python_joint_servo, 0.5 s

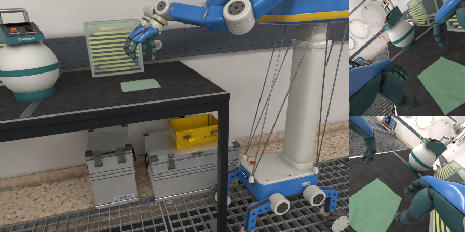R joints 35 43 -26 84 43 -64 25, 678 -262 974, -1 10 -100, 100 6 0, 56, tips 15 11 124, 21 83 125, 4 81 125. L joints 54 4 -43 67 14 -75 56, 664 -94 976, 0 -9 -100, -100 -1 0, 59, tips 16 -9 124, 21 -82 125, 4 -84 125. Torso joints 728. Base. Camera 818 1095 1172, -21 -90 -37, -97 25 -6
right.servo_j([0.612, 0.750, -0.452, 1.465, 0.752, -1.109, 0.433])
right.gripper.move(0.056)
right.move_thumb(0.015, 0.011, 0.124)
right.move_index(0.021, 0.083, 0.125)
right.move_middle(0.004, 0.081, 0.125)
left.servo_j([0.951, 0.072, -0.749, 1.168, 0.244, -1.308, 0.984])
left.gripper.move(0.059)
left.move_thumb(0.016, -0.009, 0.124)
left.move_index(0.021, -0.082, 0.125)
left.move_middle(0.004, -0.084, 0.125)
torso.move(0.728)
base.move(0.000, 0.000, 0.000)

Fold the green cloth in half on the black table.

right.servo_j([0.644, 0.738, -0.452, 1.394, 0.777, -1.085, 0.388])
right.gripper.move(0.037)
right.move_thumb(0.015, 0.018, 0.124)
right.move_index(0.021, 0.076, 0.125)
right.move_middle(0.004, 0.077, 0.125)
left.servo_j([1.067, -0.019, -0.763, 0.921, 0.280, -1.186, 1.000])
left.gripper.move(0.046)
left.move_thumb(0.015, -0.015, 0.124)
left.move_index(0.021, -0.078, 0.125)
left.move_middle(0.004, -0.079, 0.125)
